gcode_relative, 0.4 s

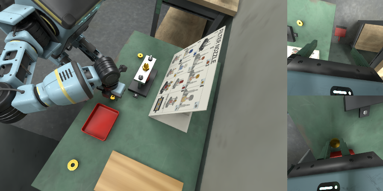R 480 -290 32, 0 0 -100, 100 7 0, 29. L 487 221 197, 0 0 -100, 0 100 0, 110. Base. Camera 674 -513 650, -10 43 -90, 90 43 10

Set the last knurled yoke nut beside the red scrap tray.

T1 G91 G1 X0.1 Y-0.4 Z-15.4 A0.0 B-0.2 C-1.5 S21.1
